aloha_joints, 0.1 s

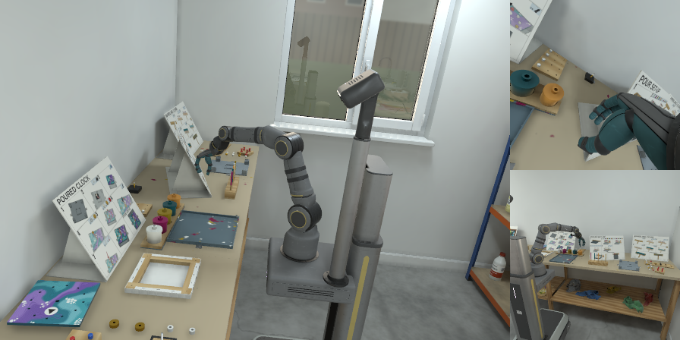R joints 30 16 -8 86 13 43 -18, 489 -282 989, -1 2 -100, 90 -45 -2, 33, tips 13 16 105, 18 62 105, 4 62 105. Torso joints 446. Base. Camera 228 1388 1625, 2 -94 -34, -99 -6 9
[0.527, 0.277, -0.143, 1.506, 0.234, 0.754, -0.308, 0.41, 0.013, 0.016, 0.105, 0.018, 0.062, 0.105, 0.004, 0.062, 0.105, 0.446, 0.000, 0.000, 0.000]

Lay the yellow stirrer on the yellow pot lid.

[0.653, 0.282, -0.164, 1.500, 0.323, 0.780, -0.460, 0.41, 0.013, 0.017, 0.105, 0.018, 0.062, 0.105, 0.004, 0.062, 0.106, 0.446, 0.000, 0.000, 0.000]
